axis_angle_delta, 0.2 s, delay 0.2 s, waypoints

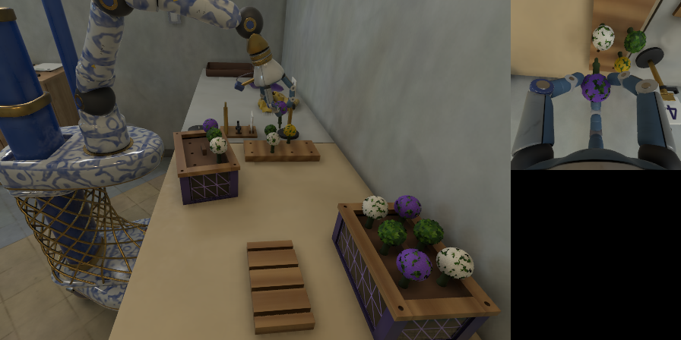R 639 -98 989, 41 4 -91, 36 91 20, 39, tips 0 -28 146, 24 14 145, -23 14 145. Base. Camera 473 -893 1269, 10 84 -54, 99 -10 4

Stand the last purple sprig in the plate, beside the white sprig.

position: -9.7 -6.2 2.7; rotation: 0.02 0.18 -0.98 3.3; gripper: 2.4; thumb: 0.0 0.5 -0.1; index: -0.5 -0.3 -0.2; middle: 0.5 -0.3 -0.2
base: 0.0 0.0 0.0
